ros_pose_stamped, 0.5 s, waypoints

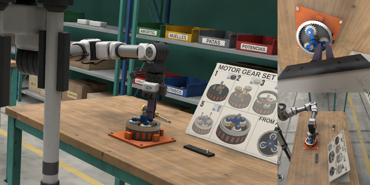R 461 -337 81, -1 0 -100, 100 7 -1, 13. Base. Camera -1023 -893 464, 91 37 -19, 39 -92 9
pose: {position: {x: 0.4614, y: -0.3374, z: 0.0811}, orientation: {x: -0.680, y: -0.733, z: 0.003, w: 0.001}}
gripper: {position: 0.0131}
base: {forward: 0.0000, left: 0.0000, turn_left: 0.000}

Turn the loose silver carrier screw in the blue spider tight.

pose: {position: {x: 0.4615, y: -0.3366, z: 0.0801}, orientation: {x: -0.182, y: -0.983, z: 0.001, w: 0.004}}
base: {forward: -0.0001, left: 0.0001, turn_left: 0.000}
